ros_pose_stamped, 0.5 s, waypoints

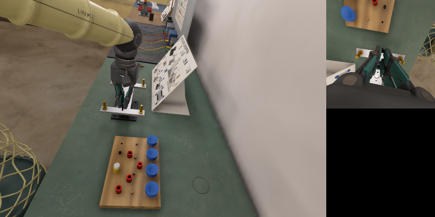R 755 -79 999, 0 0 -100, -98 22 0, 9. Camera 762 -584 1390, 21 75 -62, 98 -13 17
pose: {position: {x: 0.7546, y: -0.0788, z: 0.9994}, orientation: {x: 0.625, y: -0.781, z: 0.000, w: 0.002}}
gripper: {position: 0.0086}

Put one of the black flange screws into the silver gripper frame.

pose: {position: {x: 0.7480, y: -0.0288, z: 1.0084}, orientation: {x: 0.885, y: -0.466, z: -0.001, w: 0.000}}
gripper: {position: 0.0004}
